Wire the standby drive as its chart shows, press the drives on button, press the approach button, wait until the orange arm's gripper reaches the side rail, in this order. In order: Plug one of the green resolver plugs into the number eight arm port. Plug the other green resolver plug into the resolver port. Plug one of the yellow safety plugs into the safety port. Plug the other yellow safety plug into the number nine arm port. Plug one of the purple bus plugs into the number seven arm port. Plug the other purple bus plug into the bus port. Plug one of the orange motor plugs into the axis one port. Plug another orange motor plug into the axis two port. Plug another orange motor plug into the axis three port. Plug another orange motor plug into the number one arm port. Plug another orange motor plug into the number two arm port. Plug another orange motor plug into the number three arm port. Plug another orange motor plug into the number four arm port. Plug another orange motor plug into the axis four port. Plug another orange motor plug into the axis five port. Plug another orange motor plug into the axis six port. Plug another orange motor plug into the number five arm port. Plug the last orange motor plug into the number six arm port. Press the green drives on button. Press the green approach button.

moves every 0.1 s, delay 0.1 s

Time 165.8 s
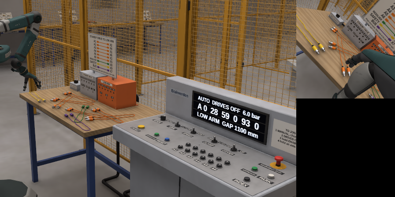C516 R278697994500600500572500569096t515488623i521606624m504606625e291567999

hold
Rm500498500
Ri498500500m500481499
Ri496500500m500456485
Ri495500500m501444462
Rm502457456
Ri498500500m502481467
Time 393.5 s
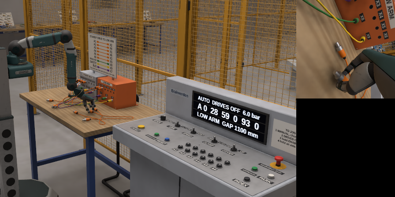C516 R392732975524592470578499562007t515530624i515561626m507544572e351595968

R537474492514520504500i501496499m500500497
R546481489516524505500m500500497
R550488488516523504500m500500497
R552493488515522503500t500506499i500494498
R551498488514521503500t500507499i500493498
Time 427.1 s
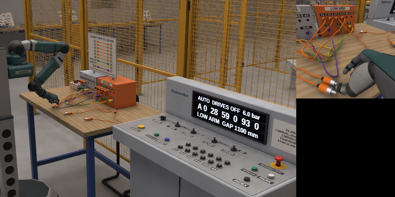C516 R319726997502578563599508488016t515525624i515569626m506543574e339621999

hold
hold
R494501509497492498500
R487503518494483496500
R484505522493481495500
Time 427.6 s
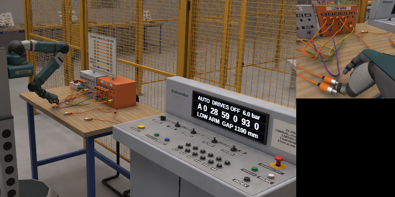C516 R318727999499579562599507492016t515525624i515569626m506543574e338621999

R486506521494483495500
R492508516497489498500
R497510511500496500500
R499509506501499501500
R500506502
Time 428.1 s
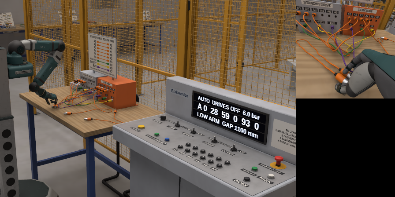C516 R312731999490583554599501516016t515525624i515569626m506543574e329620999

R502504500499500499500
R505504501
R506504502499500499500
R506505501499500499500
R504506500499500499500
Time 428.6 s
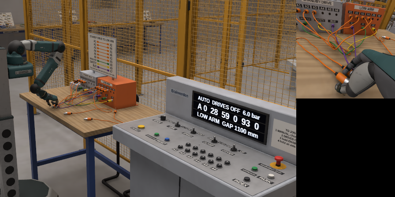C516 R314734999490584554599501517016t515525624i515569625m506543574e329622999

R501506500
hold
hold
hold
Rt500504500i500495500
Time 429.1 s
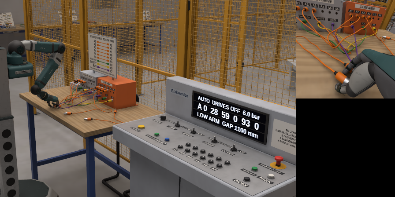C516 R315736999491584553599500517016t515525624i516569625m506543574e329623999

R500501500
Ri500495500
Rt500503500i500495500
Rt499503500i500494500
R499499500t499503500
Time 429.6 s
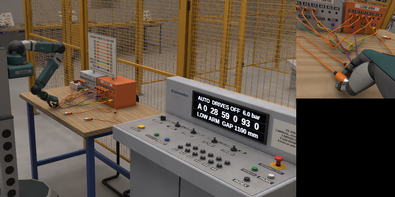C516 R315736999491584553599500517010t516529624i516564626m506543574e329623999

R499492500501502503500t500503499i500494498m500500499
R499483503501505508500t502511497i502488496m500500497
R497480516501509518500i502489496
R492481532499512527500t501509498i501493498m500500497
R488485543496515531500t501512497i501489497m500500497
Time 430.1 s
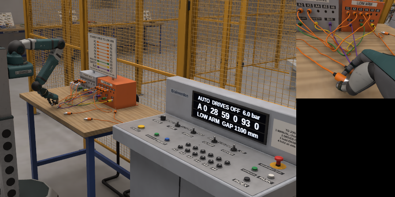C516 R314730999483582555599514509007t515530624i516560625m506544572e328612999

R486487548492519531500t502514496i502487496m500500497
R485488550488521529500t502516495i502485494m500500497
R483488550486523525500t503518494i503483493m500500497
R482492551487524520500t503519494i504481493m500500497
R481496552489524514500t503520493i504480492m500500497
